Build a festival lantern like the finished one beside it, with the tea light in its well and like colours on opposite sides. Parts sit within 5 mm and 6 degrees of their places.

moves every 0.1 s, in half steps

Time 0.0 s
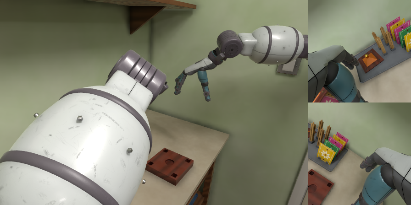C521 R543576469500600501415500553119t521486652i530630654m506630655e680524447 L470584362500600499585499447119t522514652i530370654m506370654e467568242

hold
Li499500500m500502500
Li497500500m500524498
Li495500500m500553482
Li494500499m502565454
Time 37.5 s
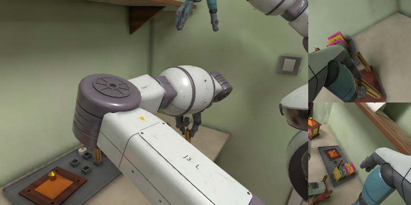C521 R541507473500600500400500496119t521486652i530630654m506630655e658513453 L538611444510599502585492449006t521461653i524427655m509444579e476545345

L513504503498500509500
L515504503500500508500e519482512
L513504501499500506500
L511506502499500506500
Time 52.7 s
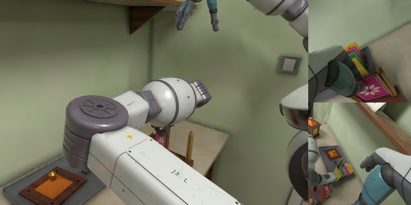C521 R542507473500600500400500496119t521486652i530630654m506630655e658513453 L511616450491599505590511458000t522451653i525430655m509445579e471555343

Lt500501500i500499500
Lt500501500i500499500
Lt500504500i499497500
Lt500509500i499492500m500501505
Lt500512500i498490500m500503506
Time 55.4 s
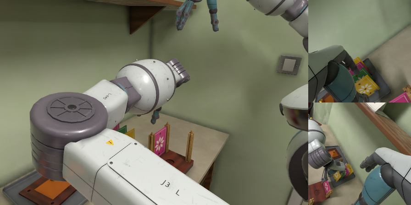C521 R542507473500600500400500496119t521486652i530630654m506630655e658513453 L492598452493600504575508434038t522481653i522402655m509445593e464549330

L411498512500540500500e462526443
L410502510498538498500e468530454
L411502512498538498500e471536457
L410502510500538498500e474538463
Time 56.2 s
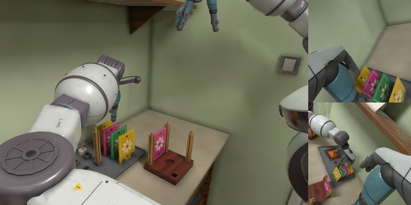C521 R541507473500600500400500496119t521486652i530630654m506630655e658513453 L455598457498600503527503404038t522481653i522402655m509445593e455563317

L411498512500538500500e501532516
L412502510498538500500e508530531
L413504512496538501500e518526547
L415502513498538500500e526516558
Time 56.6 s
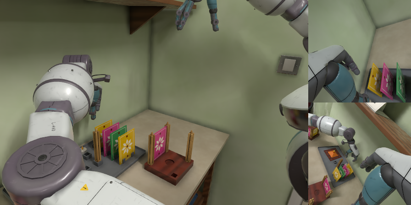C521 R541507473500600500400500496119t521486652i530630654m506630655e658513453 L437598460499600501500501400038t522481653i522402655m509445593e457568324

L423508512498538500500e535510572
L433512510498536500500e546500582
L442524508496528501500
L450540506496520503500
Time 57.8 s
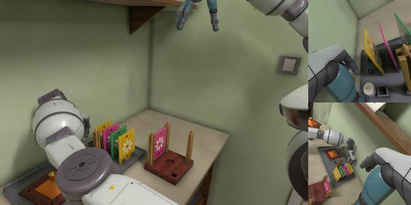C521 R542507473500600500400500496119t521486652i530630654m506630655e658513453 L420635462500600500474500403038t522481653i522402655m509445593e467586342

L500516500
hold
hold
hold
L500518502t500497500i500503500
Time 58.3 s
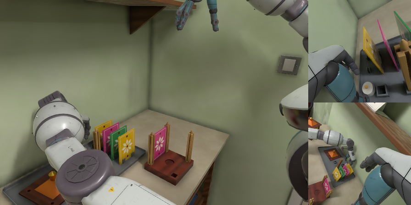C521 R542507473500600500400500496119t521486652i530630654m506630655e658513453 L420637462500600500474500403037t522481653i522402655m509445593e467588342

L501538504t500494500i500505500
L501552504i500505500
L501550504t500496500i501505500
L500540502t500497500i501506500
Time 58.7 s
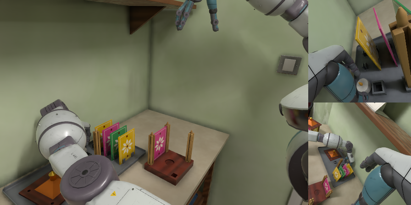C521 R541507473500600500400500496119t521486652i530630654m506630655e658513453 L420647463500600500474500403028t522475653i522408655m509445593e468592344

L500528500t500497500i501506500
L500514498t500497500i500506500
Lt500496500i500505500
Lt500496500i500506500
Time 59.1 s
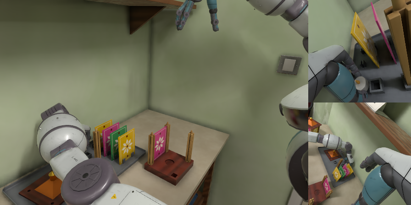C521 R541507473500600500400500496119t521486652i530630654m506630655e658513453 L420649463500600500474500403021t522472653i523416655m509445593e468594344

Lt500496500i501506500
Lt500499499i500503499
Lt500494499i501506498m500501498
L500496500t500490498i501509497m500501496
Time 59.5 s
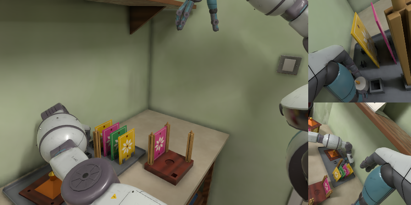C521 R542507473500600500400500496119t521486652i530630654m506630655e658513453 L420649463500600500474500403019t521471653i523418654m509446592e468594344

L500476500t501489498
L500448500t501489498i501509498m500500496
L500418500m500500496e495452503
L500398500m500500496e499440504
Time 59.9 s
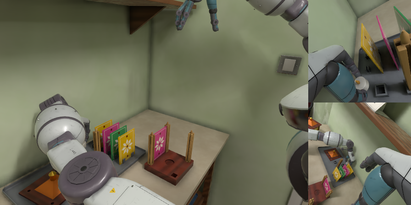C521 R541507473500600500400500496119t521486652i530630654m506630655e658513453 L420637463500600500474500403018t521470653i523418654m509446586e468589343

L500386500m500500496e504434507
L502386502
L506386501m500500496
L512388498
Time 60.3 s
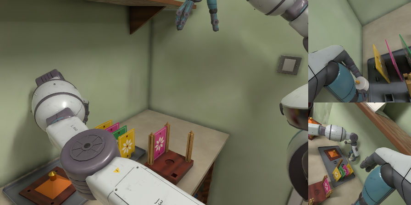C521 R542507473500600500400500496119t521486652i530630654m506630655e658513453 L421613463500600500474500403018t521470653i523418654m509446582e469576345

L531400494m500499497
L553418489500502500500e470470453
L578450482500504500500e454488434
L599478477m500499499e450504425
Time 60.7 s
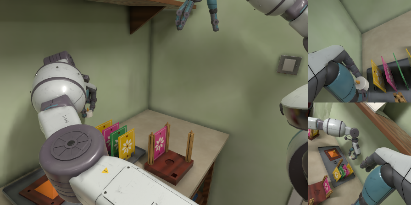C521 R542507473500600500400500496119t521486652i530630654m506630655e658513453 L434598460499600500473500404019t521470653i523418654m509445580e464569337

L612498477500504498500
L614502477500506498500
L614504478e476512454
L616502478501504496500e480506463
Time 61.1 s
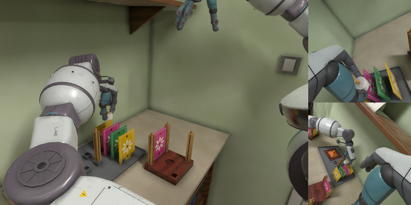C521 R541507473500600500400500496119t521486652i530630654m506630655e658513453 L457598455499600500470499405019t521470653i523418654m509444579e456572324

L616500476501504496500e485502466
L614502477500506498500e489502478
L614502477500506498500e493500485
L616506476e496498491
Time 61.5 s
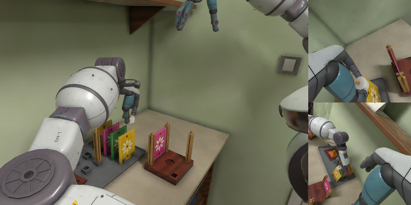C521 R541507473500600500400500496119t521486652i530630654m506630655e658513453 L481599450499600500467500406019t521470653i523418654m509444579e454572319

L614498478500504498500e498494490
L614500477500504498500e500494498
L614502477500506498500e504492507
L610504477e506488511
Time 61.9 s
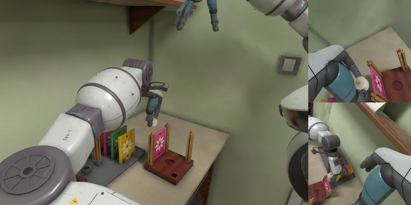C521 R541507473500600500400500496119t521486652i530630654m506630655e658513453 L504598445499600500464500407019t521470653i523418654m509444579e454570318

L602526481500504498500e504504509
L588556482500504498500e502520510
L563584487e499538506
L537600492500502498500e496552501
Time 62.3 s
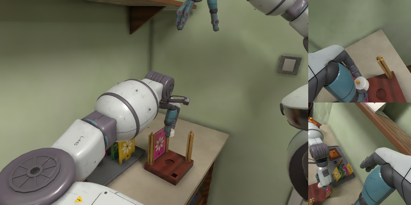C521 R542507473500600500400500496119t521486652i530630654m506630655e658513453 L521611442499600500463500407019t521470653i523418654m509444579e455572320

L520612496e495562497
L508610498t502490498e497560496
L502596500e499554496
L500584500e499548496
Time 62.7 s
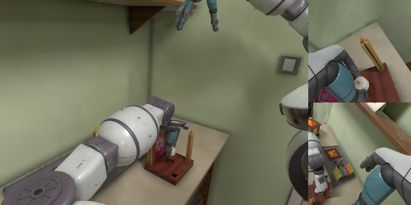C521 R541507473500600500400500496119t521486652i530630654m506630655e658513453 L522631442500600500462500407019t522470653i523418655m509444579e454585320

L500560500e499534496
L500540500e499522496
L500518500
hold
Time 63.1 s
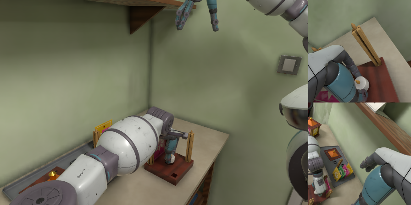C521 R541507473500600500400500496119t521486652i530630654m506630655e658513453 L523640442500600500462500407019t522470653i523418655m509444579e454590319

hold
hold
L498500500
L498504500500500502500
L498510500502500502500
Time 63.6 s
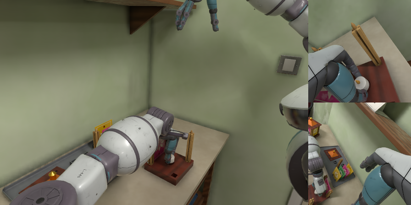C521 R541507473500600500400500496119t521486652i530630654m506630655e658513453 L522641442500600500462500407019t522470653i523418655m509444579e454590319

L500512502502500502500
L500510502
L500510500
L500512500
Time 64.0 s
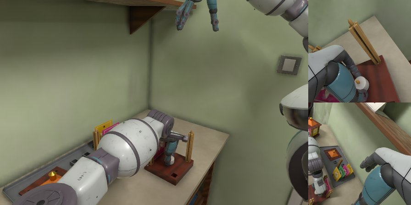C521 R542507473500600500400500496119t521486652i530630654m506630655e658513453 L522643442499600501462501407019t522470653i523418655m509444579e454591319

L500512500
L500508500
L500500500
hold
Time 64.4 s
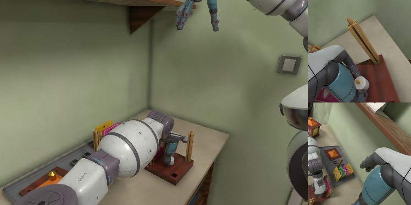C521 R542507473500600500400500496119t521486652i530630654m506630655e658513453 L522643442499600501462501407019t522470653i523417655m509444579e454592319

hold
hold
hold
hold
Lt501491499i501509498
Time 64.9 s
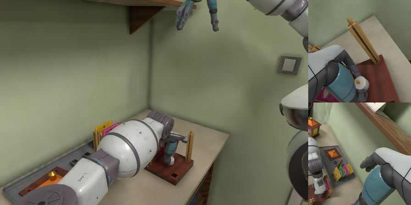C521 R542507473500600500400500496119t521486652i530630654m506630655e658513453 L522644442499600501462501407019t522470653i523417655m509444579e454592319

Lt500496499i500504499
Lt500500499i500499500
Lt500501500
hold
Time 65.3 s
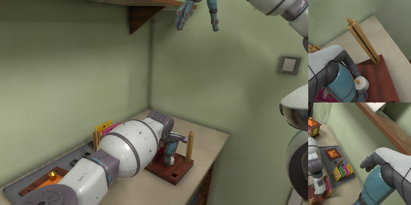C521 R542507473500600500400500496119t521486652i530630654m506630655e658513453 L522644442499600501462501407021t522471653i523416655m509444579e454592319

Lt500501500i500499500
Lt501502500i500498500
Lt500506500i499493500m500501502
Li499491499m500501507
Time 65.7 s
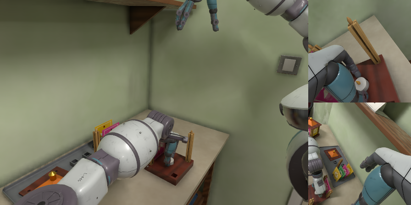C521 R542507473500600500400500496119t521486652i530630654m506630655e658513453 L522644442499600501462501407027t522475653i522411655m509445580e454592319

Li499494500m500502509
Li500498500m499501509
Lm499500506
L500498500i500501500m500499504
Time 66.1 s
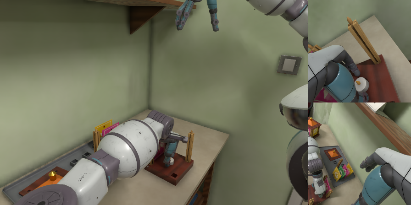C521 R542507473500600500400500496119t521486652i530630654m506630655e658513453 L522644442499600501462501407031t522477653i522407655m508446591e454592319

L500482500
L500458500
L500428500t500499500m500500501
L502406498e498444502
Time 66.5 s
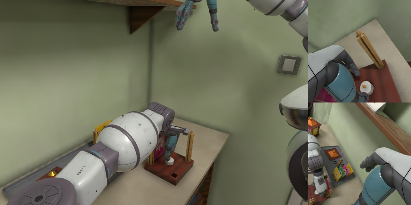C521 R541507473500600500400500496119t521486652i530630654m506630655e658513453 L522633442499600501462501407030t522477653i522408655m509446593e454588319

L502390500e501434506
L502386500e503434505
L500392500e506442507
L500402500e505448503
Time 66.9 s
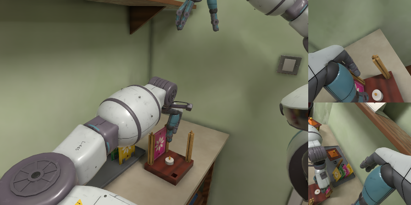C521 R542507473500600500400500496119t521486652i530630654m506630655e658513453 L522610442499600501462501407030t522477653i522408655m509446593e454575320

L490422500500498500500e504458501
L474442501500494500500e501468494
L457466501500484500500e497474486
L449480500500472500500
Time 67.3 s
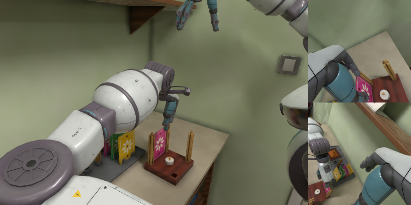C521 R542507473500600500400500496119t521486652i530630654m506630655e658513453 L516599442499600501470501405030t522477653i522408655m509446593e455567319

L441492500500464500500
L435498501500462500500
L429502500500462500500
L427504501500462500500e493486475
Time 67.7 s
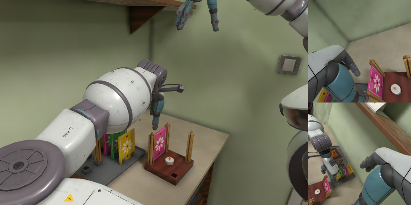C521 R542507473500600500400500496119t521486652i530630654m506630655e658513453 L502599442499600500497500400030t522477653i522408655m509446593e453564314

L425504501500462500500e496482478
L425504501500462500500e496484482
L425504501502462500500e496486482
L424508499500462500500e498492490
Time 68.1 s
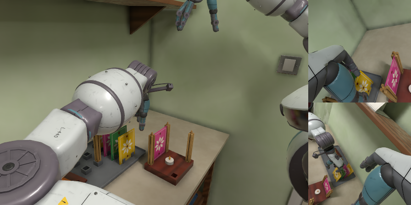C521 R542507473500600500400500496119t521486652i530630654m506630655e658513453 L487600442500600501524500403030t522477653i522408655m509446593e452562310

L425500501500462502500
L427506501500462502500
L427504501500460502500
L425504501500460500500e503488504
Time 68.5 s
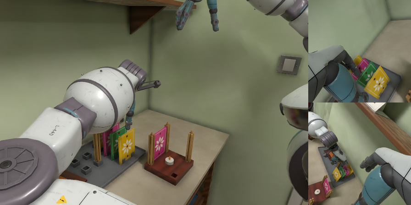C521 R542507473500600500400500496119t521486652i530630654m506630655e658513453 L471601442500600500551500414030t522477653i522408655m509446593e452560308

L427506503500462500500e503490505
L427504503500462502500e504492507
L427506501500462502500e504494511
L427502501500462502500e507490515
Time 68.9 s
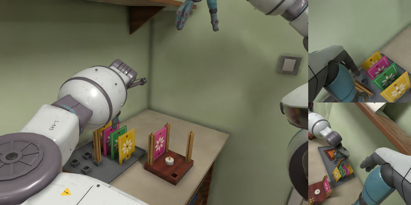C521 R542507473500600500400500496119t521486652i530630654m506630655e658512453 L455602443500600501573500431030t522477653i522408655m509446593e453559310

L435504501498466500500e507494515
L445504501498472500500e507494515
L457504501500478502500
L471502500500486502500
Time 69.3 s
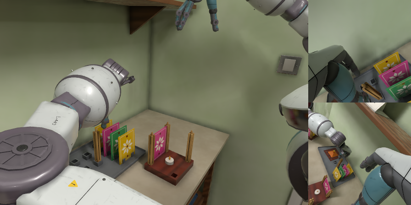C521 R541507473500600500400500496119t521486652i530630654m506630655e658513453 L444603443500600500584500446030t522477653i522408655m509446593e454558313

L486500501500492502500
hold
L500500500
hold
hold
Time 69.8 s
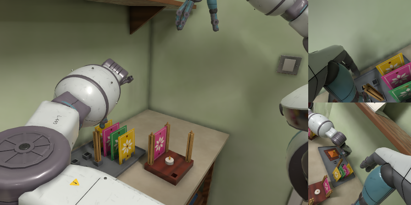C521 R542507473500600500400500496119t521486652i530630654m506630655e658513453 L443602443500600500586501448030t522477653i522408655m509446593e454558313

L500514500t499497500i500504500
L498534500500498498500t500496500
L498550500500496498500t500496500i501504500
L500556500t500497500i501504500
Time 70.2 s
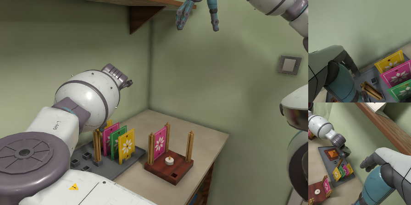C521 R542507473500600500400500496119t521486652i530630654m506630655e658513453 L443608443500600500586500449025t522473653i522411655m509446593e453561314

L500548502t500497500i501504500e496520501
Re500500500 L500536500t500497500i500504500e498510500
L500516500t500497500i500504500
L500502500t500497500i500504500
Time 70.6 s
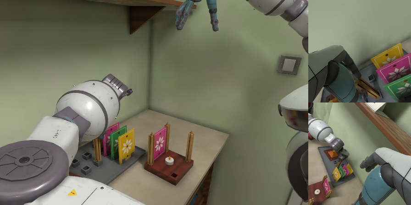C521 R541506473500600500400500496119t521486652i530630654m506630655e658513453 L443615443500600500586500450019t522470653i523416655m509446593e453564313

Lt499497500i500504500
Lt499496500i500504500
Lt500496500i501504500
Lt500496500i500504500
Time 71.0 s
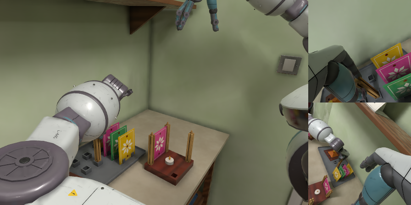C521 R541507473500600500400500496119t521486652i530630654m506630655e658513453 L443616443500600500586500450012t521466653i523421655m509446593e453564313

Lt500496500i500504500
Lt500496500i500504500
Lt500496500i500504500
Lt500499499i500502499
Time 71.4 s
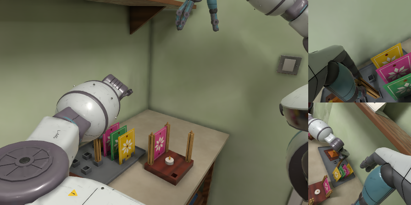C521 R542507473500600500400500496119t521486652i530630654m506630655e658513453 L443616443500600500586500450007t521462653i524425655m509446593e453564313

Lt501494499i501507498m500500497
L500498500t501489497i502511496m500501496
L500478500t501488497i502511497m500501496
L500452500t501487497i502512497m500500496
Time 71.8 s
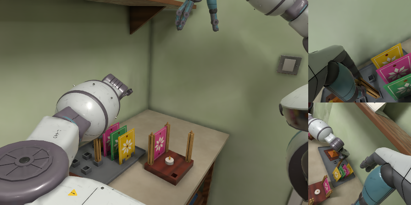C521 R541507473500600500400500496119t521486652i530630654m506630655e658513453 L443615443500600500586500450005t521461653i524426654m509446589e453564314

L500420500t501488497m500500496
L502398500i502512496m500500496e513446503
L502386500m500500496e516440507
L502386500e518442507
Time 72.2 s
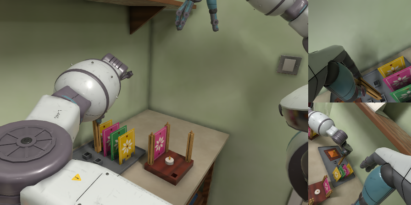C521 R541507473500600500400500496119t521486652i530630654m506630655e658513453 L443595443500600500586500450005t521461653i524426655m509446584e455554314

L500402500t502488497m500500496e516454509
L504424499e515460505
L525446493
L554466483500500498500m500499498
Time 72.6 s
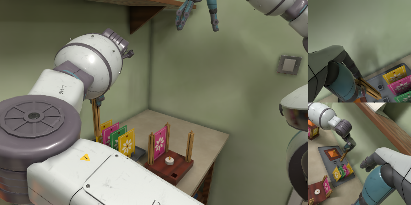C521 R541507473500600500400500496119t521486652i530630654m506630655e658513453 L445578442500600500586500450005t521461653i524426655m509446580e458545315

L583484475501502496500
L602494471501502494500e497492484
L610500467501502494500e499486486
L612500467501502494500e502484491
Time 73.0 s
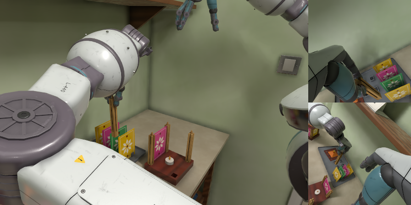C521 R541507473500600500400500496119t521486652i530630654m506630655e658513453 L465576436503600501586498449005t521461653i524426655m509445579e458543311

L612500467500502492500e503486493
L612502467
L612500467498502492500
L614502468498502492500e509490512
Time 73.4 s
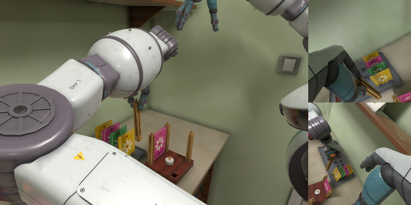C521 R541507473500600500400500496119t521486652i530630654m506630655e658513453 L488576429507600502585495448005t521461653i524426655m509445579e458541311

L612504469500502492500e509490512
L610512467500502492500e509492514
L602534469500502492500e503506516
L588558474500502492500e500520520
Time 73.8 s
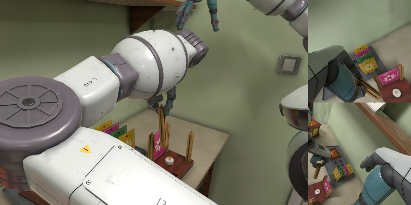C521 R542507473500600500400500496119t521486652i530630654m506630655e658513453 L510579423511599503584492447005t521461653i524426655m509445579e460539313

L562586483500502490500e491542518
L535602491e484554511
L514602497501502494500e483558506
L504588499501502494500e484552499
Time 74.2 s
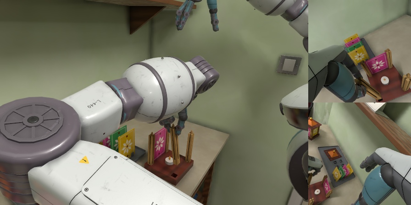C521 R541507473500600500400500496119t521486652i530630654m506630655e658513453 L520598420516599504583489445005t521461653i524426655m509445579e458549316

L500564498
L498540498
L500520500
hold
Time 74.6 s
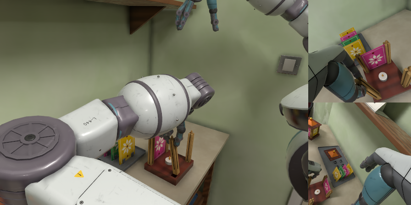C521 R541507473500600500400500496119t521486652i530630654m506630655e658513453 L520608420518598504583487445005t521461653i524426655m509445579e456555316

hold
L500500500
hold
L498504498500496498500
L495506497500492498500t503488497m500499500
